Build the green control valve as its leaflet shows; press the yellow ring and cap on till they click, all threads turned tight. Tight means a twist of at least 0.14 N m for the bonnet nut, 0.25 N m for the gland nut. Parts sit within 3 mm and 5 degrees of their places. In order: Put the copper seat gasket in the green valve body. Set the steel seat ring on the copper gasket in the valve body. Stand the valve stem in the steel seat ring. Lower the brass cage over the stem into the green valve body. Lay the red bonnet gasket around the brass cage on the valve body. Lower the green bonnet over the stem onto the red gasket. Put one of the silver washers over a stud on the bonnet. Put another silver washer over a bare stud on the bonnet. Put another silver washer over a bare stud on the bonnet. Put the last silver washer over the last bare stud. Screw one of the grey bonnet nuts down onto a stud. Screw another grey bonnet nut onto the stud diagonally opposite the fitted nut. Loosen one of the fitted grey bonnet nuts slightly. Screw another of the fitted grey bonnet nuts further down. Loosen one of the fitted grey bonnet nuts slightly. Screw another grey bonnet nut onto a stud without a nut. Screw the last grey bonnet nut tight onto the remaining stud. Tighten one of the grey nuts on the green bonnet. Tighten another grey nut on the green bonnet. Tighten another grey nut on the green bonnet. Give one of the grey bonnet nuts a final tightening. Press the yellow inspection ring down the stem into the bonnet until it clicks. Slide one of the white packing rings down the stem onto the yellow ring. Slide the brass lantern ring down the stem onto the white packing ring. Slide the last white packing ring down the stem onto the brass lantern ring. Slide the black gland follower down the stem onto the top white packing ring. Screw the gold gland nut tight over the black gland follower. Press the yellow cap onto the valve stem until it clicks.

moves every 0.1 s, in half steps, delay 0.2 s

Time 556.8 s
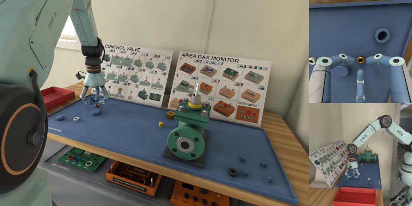C524 R438588436500600500578500563029t500478633i520511633m481511633e446475365

hold
R500500500
Rt500505500i495497500m504497500
hold
Rt500505500i495497499m504497500
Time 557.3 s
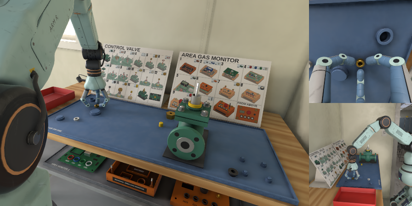C524 R438591436500600500578500563028t500478633i520511633m481511633e446476367

Rt500504500i495497499m505497500
Rt500503500i495497500m505498500
Rt500504500i496498500m505498500
Rt500500499i499500499m502499499
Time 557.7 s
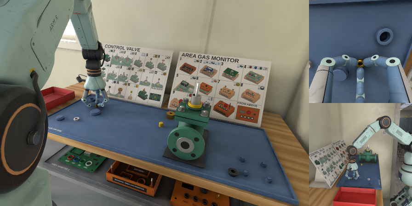C524 R438591436500600500578500563015t500484633i513507633m486508633e446476367

Rt500502497i496498496m504498496
Rt500503497i494497495m506496495
hold
Rm506497496
